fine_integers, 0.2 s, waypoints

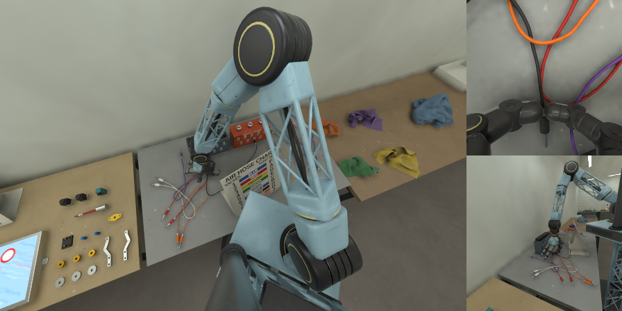R 242 499 8, 0 2 -100, -18 98 2, 1, tips 0 -14 158, 30 124 157, 0 11 161, -30 125 157. Camera -1 229 867, 42 18 -89, 40 -92 0
24233,49930,813,-2883,31251,386,132,0,-1399,15845,3034,12441,15681,0,1064,16086,-3034,12452,15677

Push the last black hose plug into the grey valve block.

24183,49838,2686,-3293,31241,511,0,0,-1098,15645,3034,11941,16081,0,464,15786,-3034,11952,16177
